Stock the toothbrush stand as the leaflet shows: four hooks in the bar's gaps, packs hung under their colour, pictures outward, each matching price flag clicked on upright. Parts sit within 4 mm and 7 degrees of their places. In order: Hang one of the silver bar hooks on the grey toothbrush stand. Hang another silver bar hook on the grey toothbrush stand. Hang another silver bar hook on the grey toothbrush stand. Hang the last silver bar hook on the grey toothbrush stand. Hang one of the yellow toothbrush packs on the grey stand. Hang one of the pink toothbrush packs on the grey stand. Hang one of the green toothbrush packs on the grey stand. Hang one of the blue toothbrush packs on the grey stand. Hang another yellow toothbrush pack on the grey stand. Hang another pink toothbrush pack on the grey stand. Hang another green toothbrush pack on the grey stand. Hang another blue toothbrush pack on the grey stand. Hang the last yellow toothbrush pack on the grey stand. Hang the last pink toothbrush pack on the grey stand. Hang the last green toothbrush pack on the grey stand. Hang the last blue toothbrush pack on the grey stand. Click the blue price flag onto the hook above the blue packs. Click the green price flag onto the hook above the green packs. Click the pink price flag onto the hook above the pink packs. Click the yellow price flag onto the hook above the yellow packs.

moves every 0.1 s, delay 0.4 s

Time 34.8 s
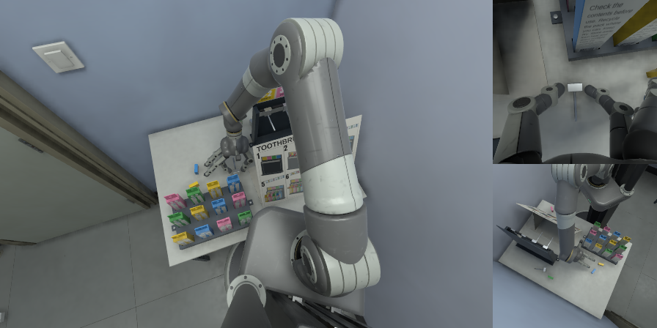C564 R485707344501593464401496487036t500469676i530625657m500529679r470625657e521560331 E514564

hold
Rt500506500m500494500
hold
Rm500494500
Rm500498499
Rt500504499i500497503m500494498r500497502
Ri500493506m500494498r500494505
Ri500493506m500494498r500494505
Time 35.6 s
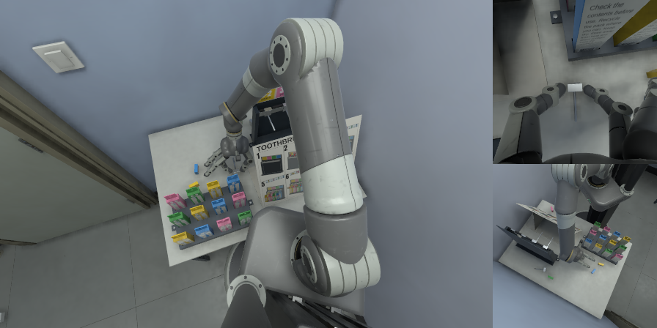C564 R485708344500593464401496487029t500472676i530625657m500525679r470625657e521560332 E514564

Rt500504499i500493506r500495504
Ri500493505r500494505
Rr500494505
Ri500497502r500494504
Ri500496503r500493505
